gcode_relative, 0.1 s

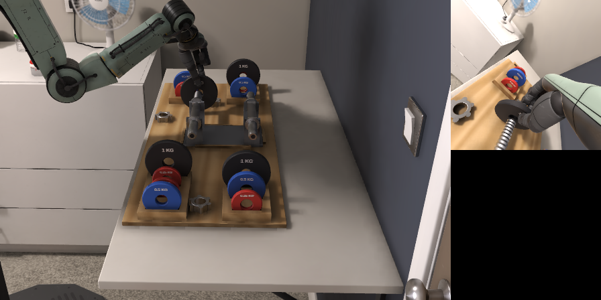R 604 -13 131, 22 -14 -97, 54 84 0, 8, tips 19 43 149, 31 70 150, 8 70 149, -14 51 67. Base. Camera -144 -1385 738, 46 75 -48, 85 -52 1

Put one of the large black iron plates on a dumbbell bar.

G91 G1 X-2.3 Y-5.1 Z0.1 A0.0 B0.0 C0.0 S0.0
